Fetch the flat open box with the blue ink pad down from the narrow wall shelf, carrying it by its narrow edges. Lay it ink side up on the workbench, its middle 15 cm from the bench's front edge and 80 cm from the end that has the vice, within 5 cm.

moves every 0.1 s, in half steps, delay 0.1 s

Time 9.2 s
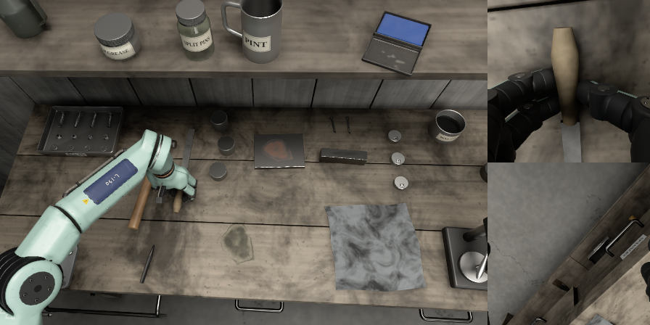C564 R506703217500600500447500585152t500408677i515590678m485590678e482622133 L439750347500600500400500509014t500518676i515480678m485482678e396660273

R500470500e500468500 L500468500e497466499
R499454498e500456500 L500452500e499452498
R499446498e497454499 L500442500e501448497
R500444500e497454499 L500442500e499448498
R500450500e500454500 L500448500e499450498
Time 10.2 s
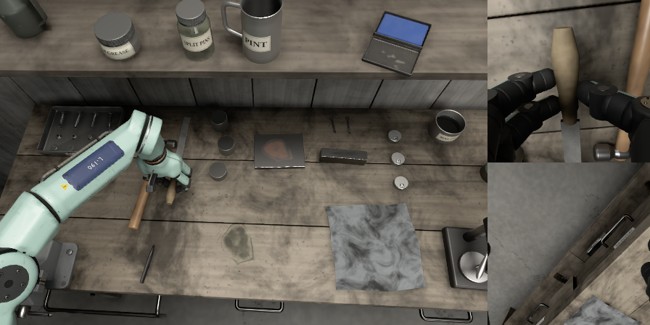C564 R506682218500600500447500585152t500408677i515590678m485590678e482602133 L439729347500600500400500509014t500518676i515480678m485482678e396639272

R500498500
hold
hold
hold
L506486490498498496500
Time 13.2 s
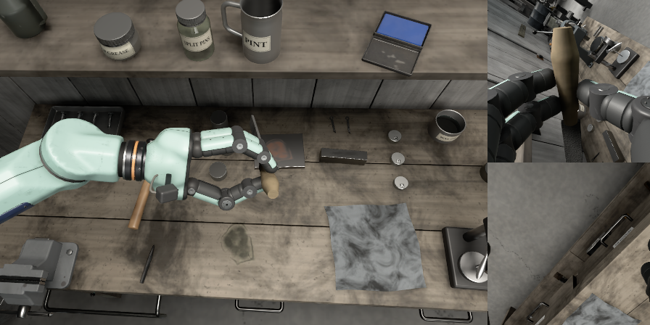C564 R506681218500600500447500585152t500408677i515590678m485590678e482599133 L504624308597524501481578440014t500518676i515480678m485482678e370602250

L571412510489482467500
L575414512488484465500
L577418525490484464500
L578424535490482464500
L573438543490484469500
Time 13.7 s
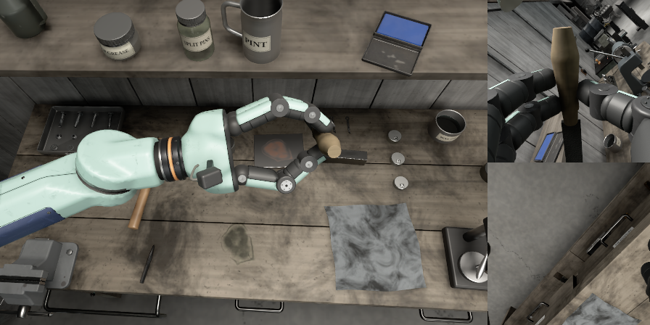C564 R506681217500600500447500585152t500408677i515590678m485590678e482599133 L523601311599496514513571431014t500518676i515480678m485482678e377609257

L563450546491486471500
L558460549493486474500
L552470554493486474500
L543480552493490479500
L533492544496492484500
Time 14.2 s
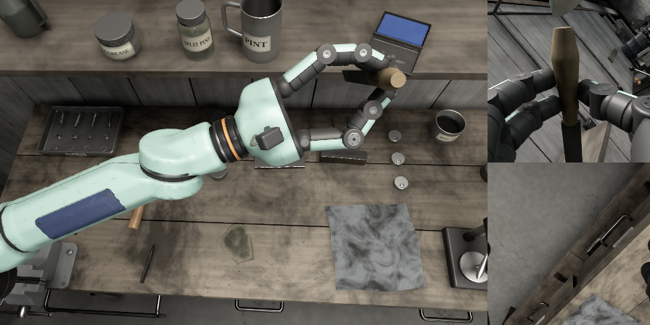C564 R506681218500600500447500585152t500408677i515590678m485590678e482599133 L539588322593474527537559428014t500518676i515480678m485482678e397631269

L520494525499494489500
L510498510
hold
hold
hold
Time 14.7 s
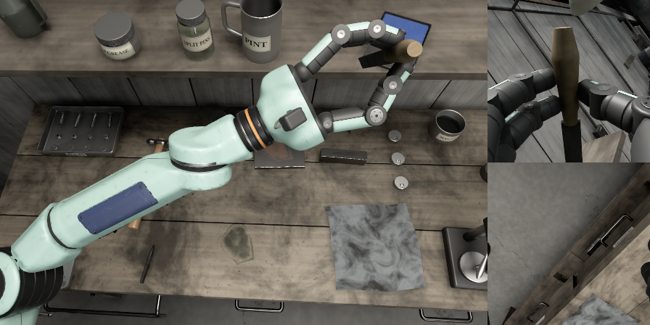C564 R506681218500600500447500585152t500408677i515590678m485590678e482599133 L544587329589468532545553428014t500518676i515480678m485482678e407639270

hold
L500498500
L504500503
L512500505503498501500
L520504507506498503500
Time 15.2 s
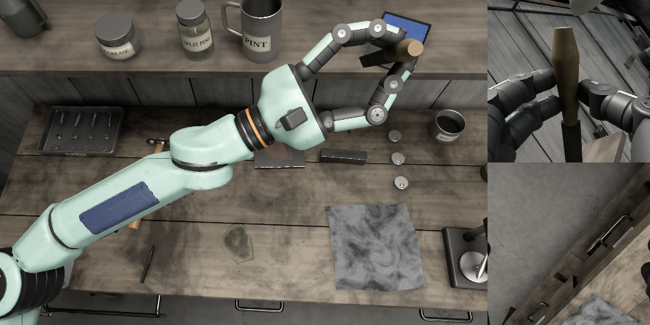C564 R506681218500600500447500585152t500408677i515590678m485590678e482599133 L545587329589468532545553428014t500518676i515480678m485482678e407639270

L524506512507498505500
L528508514507496505500
L533514519507496505500
L537520519510496506500
L537524519510494506500
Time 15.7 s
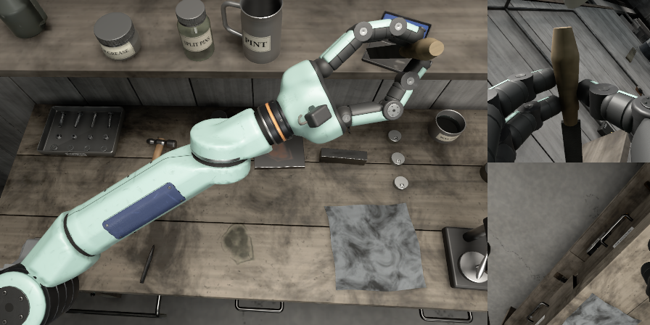C564 R506681218500600500447500585152t500408677i515590678m485590678e482599133 L552590333590470532544560433014t500518676i515480678m485482678e417635264

L533528514509494504500
L524530512506496503500
L514526509504498503500
L507522505
L502518504
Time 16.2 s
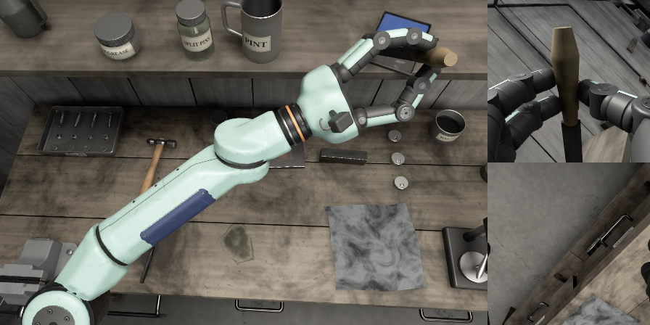C564 R506681218500600500447500585152t500408677i515590678m485590678e482599133 L559597336590471533544565438014t500518676i515480678m485482678e429639259

L501514502
L500508500t500472487i500527488m500523490
hold
hold
hold
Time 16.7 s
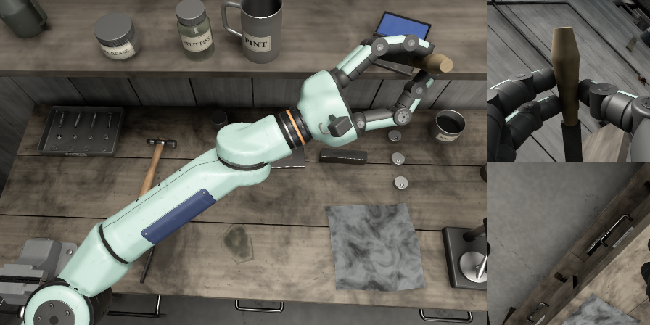C564 R506681218500600500447500585152t500408677i515590678m485590678e482599133 L559600337590471533544565438014t500519677i515480678m485483678e429641260

L496498500
L488498499501502502500
L481498499
L478498498501502502500
L476498497499502503500
L471498497499504503500
